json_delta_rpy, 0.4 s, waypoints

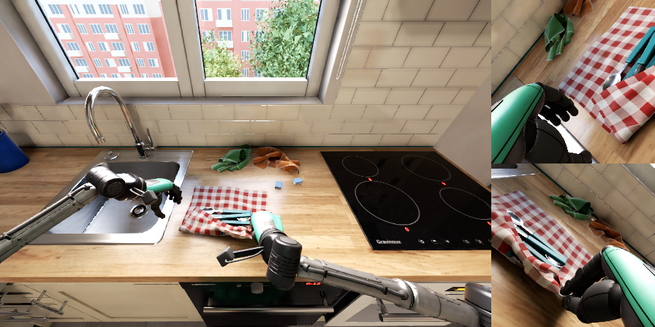R 371 -31 213, 21 6 -98, 97 8 21, 0, tips 15 39 125, 23 49 125, 5 50 126, -13 47 121, -28 49 110. L 460 244 225, -4 -4 -100, -90 43 2, 50, tips 15 -14 124, 21 -79 126, 4 -80 125, -12 -80 122, -28 -82 110. Base. Head 0 39. Camera 90 0 714, 77 0 -64, 0 -100 0

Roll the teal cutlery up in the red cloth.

{"right": {"position": {"x": -14.1, "y": 0.1, "z": -11.8}, "rotation": {"roll": 0.2, "pitch": -2.9, "yaw": 0.0}, "thumb": {"thumb_x": 2.1, "thumb_y": 19.1, "thumb_z": -7.4}, "index": {"index_x": -2.9, "index_y": -10.5, "index_z": -4.3}, "middle": {"middle_x": -0.2, "middle_y": -4.7, "middle_z": -2.5}, "ring": {"ring_x": 0.0, "ring_y": 0.3, "ring_z": 0.4}, "little": {"little_x": 0.1, "little_y": 0.0, "little_z": 0.0}}, "left": {"grip": 0.53, "thumb": {"thumb_x": 0.3, "thumb_y": 0.8, "thumb_z": 0.1}, "index": {"index_x": 0.2, "index_y": -0.3, "index_z": 0.2}, "middle": {"middle_x": 0.0, "middle_y": 0.2, "middle_z": 0.0}, "ring": {"ring_x": 0.0, "ring_y": -0.1, "ring_z": 0.0}, "little": {"little_x": 0.1, "little_y": -0.2, "little_z": 0.0}}, "head": {"pan": 0.1, "tilt": 0.1}}
